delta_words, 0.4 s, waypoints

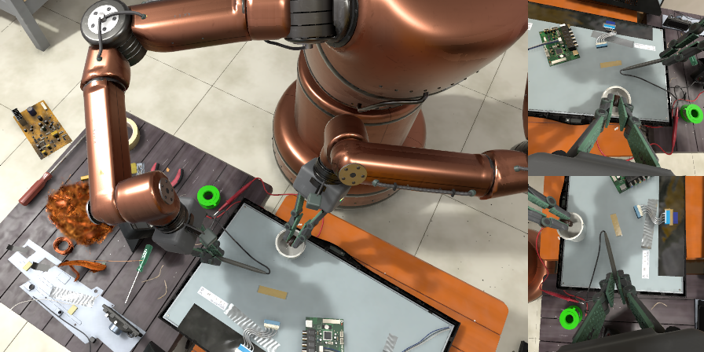R -124 943 293, 32 94 -9, -27 0 -96, 9. L 51 942 335, -33 86 -38, -76 0 65, 13. Camera 1020, -2 89 46, 100 2 0

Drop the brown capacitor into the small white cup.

R right 0 close 9 L right 0 open 11
